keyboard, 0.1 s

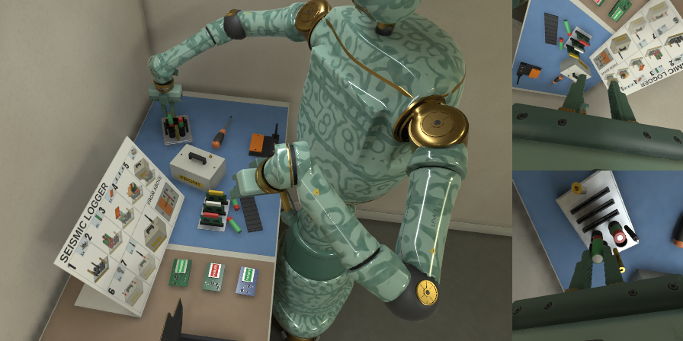R -287 929 1090, 0 100 -1, 100 0 -3, 17. L 3 648 502, -40 85 35, -89 -26 -38, 34. Base. Camera 1040, 4 75 66, 100 -5 0

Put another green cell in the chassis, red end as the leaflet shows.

R> a1 f2 s1 x6
